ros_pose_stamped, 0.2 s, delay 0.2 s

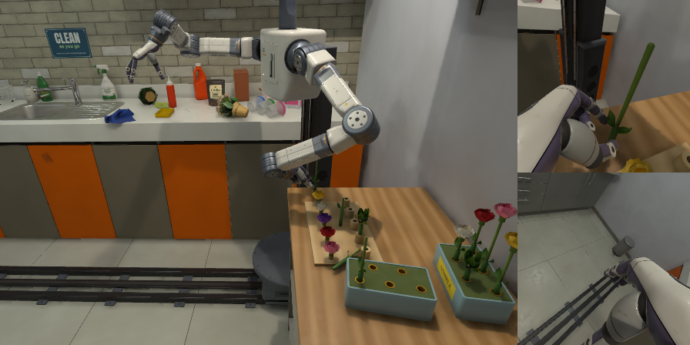R 617 -96 440, 0 0 -100, 100 0 0, 96, tips 15 -12 123, 21 106 124, 4 106 125, -13 107 122, -28 104 102. L 110 340 64, -62 33 -71, 47 88 -1, 14, tips 16 -26 124, 16 -68 125, 6 -43 74, -10 -40 66, -22 -39 59. Camera 708 1281 670, -33 -83 -45, -92 38 -2
right_pose: {position: {x: 0.6169, y: -0.0960, z: 0.4402}, orientation: {x: -0.707, y: -0.707, z: 0.000, w: 0.000}}
right_gripper: {position: 0.0960}
right_thumb: {thumb_x: 0.0149, thumb_y: -0.0120, thumb_z: 0.1231}
right_index: {index_x: 0.0211, index_y: 0.1056, index_z: 0.1242}
right_middle: {middle_x: 0.0039, middle_y: 0.1063, middle_z: 0.1253}
right_ring: {ring_x: -0.0125, ring_y: 0.1067, ring_z: 0.1216}
right_little: {little_x: -0.0281, little_y: 0.1044, little_z: 0.1022}
left_pose: {position: {x: 0.1104, y: 0.3401, z: 0.0644}, orientation: {x: -0.225, y: -0.896, z: -0.091, w: 0.371}}
left_gripper: {position: 0.0141}
left_thumb: {thumb_x: 0.0156, thumb_y: -0.0265, thumb_z: 0.1240}
left_index: {index_x: 0.0155, index_y: -0.0678, index_z: 0.1255}
left_middle: {middle_x: 0.0064, middle_y: -0.0434, middle_z: 0.0738}
left_ring: {ring_x: -0.0098, ring_y: -0.0405, ring_z: 0.0660}
left_little: {little_x: -0.0216, little_y: -0.0392, little_z: 0.0592}

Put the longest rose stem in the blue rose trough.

right_pose: {position: {x: 0.6170, y: -0.0961, z: 0.4402}, orientation: {x: -0.707, y: -0.707, z: 0.000, w: 0.000}}
left_pose: {position: {x: 0.0998, y: 0.3451, z: 0.0630}, orientation: {x: -0.222, y: -0.897, z: -0.089, w: 0.372}}
left_gripper: {position: 0.0142}
left_thumb: {thumb_x: 0.0156, thumb_y: -0.0257, thumb_z: 0.1239}
left_index: {index_x: 0.0162, index_y: -0.0681, index_z: 0.1248}
left_middle: {middle_x: 0.0064, middle_y: -0.0435, middle_z: 0.0740}
left_ring: {ring_x: -0.0099, ring_y: -0.0402, ring_z: 0.0657}
left_little: {little_x: -0.0214, little_y: -0.0392, little_z: 0.0593}
